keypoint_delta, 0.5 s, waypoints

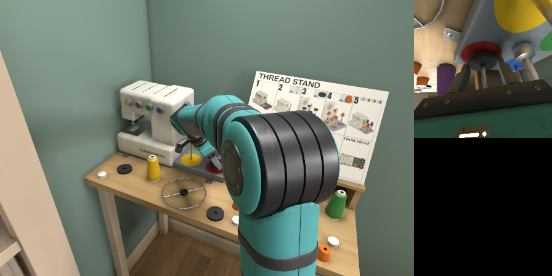R 59 575 794, 50 85 17, -32 0 95, 55. Base. Camera 632, 2 51 86, 100 -4 0

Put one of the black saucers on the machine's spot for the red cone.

R500498500497501506501501493 B500500500
